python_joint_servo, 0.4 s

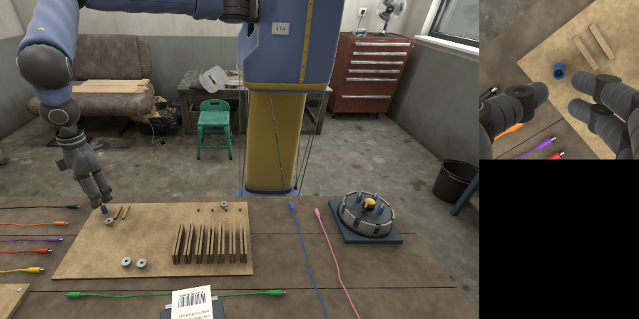R joints 104 66 -122 94 -71 3 64, 714 -610 81, 1 -1 -100, 60 80 0, 20, tips 0 -22 177, 15 21 178, -15 20 178. Torso joints 730. Base. Camera 1228 -190 579, -82 -1 -57, -2 100 1
arm.servo_j([1.820, 1.154, -2.124, 1.640, -1.234, 0.059, 1.118])
arm.gripper.move(0.020)
arm.move_thumb(0.000, -0.022, 0.177)
arm.move_index(0.015, 0.021, 0.178)
arm.move_middle(-0.015, 0.020, 0.178)
torso.move(0.730)
base.move(0.000, 0.000, 0.000)

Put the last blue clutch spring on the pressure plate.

arm.servo_j([1.773, 1.148, -2.121, 1.621, -1.192, 0.054, 1.109])
arm.gripper.move(0.023)
arm.move_thumb(0.000, -0.023, 0.177)
arm.move_middle(-0.015, 0.021, 0.178)
